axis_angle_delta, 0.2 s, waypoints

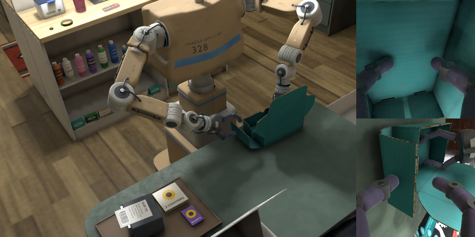R 395 -110 102, 14 86 -49, 4 49 87, 42, tips 0 -29 146, 0 29 147. L 437 90 28, 23 -32 -92, 97 2 24, 47, tips 0 27 146, 0 -37 148. Base. Camera 1356 -911 1196, -67 38 -64, 55 83 -9

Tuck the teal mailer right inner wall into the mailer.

right position: 0.0 0.0 -0.1; gripper: 4.2; thumb: 0.0 0.0 0.0; index: 0.0 0.0 0.0
left position: -0.2 0.1 -0.7; rotation: 0.74 -0.59 0.31 0.4; gripper: 5.4; thumb: 0.0 0.0 0.0; index: 0.0 -0.6 0.1
base: 0.0 0.0 0.0
